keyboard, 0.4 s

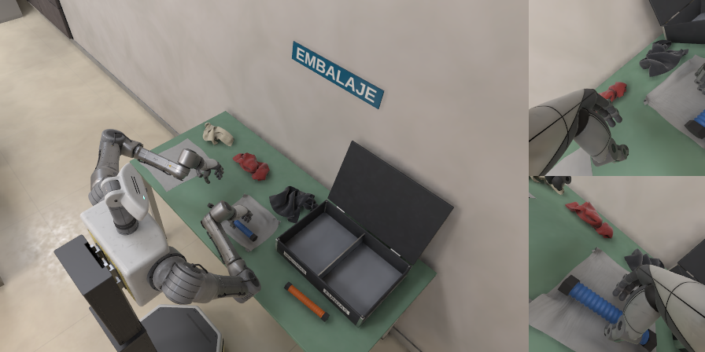R -90 1559 1091, 0 100 -1, 70 0 72, 53, tips 13 17 134, 25 86 135, 7 86 135, -11 86 131. L -221 1460 1280, 0 100 0, -78 0 -62, 41, tips 14 -22 134, 25 -79 135, 7 -80 135, -11 -80 131. Base. Camera 1603, 2 75 67, 100 -2 0

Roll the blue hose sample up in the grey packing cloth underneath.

R> f20 index 0 -1 0
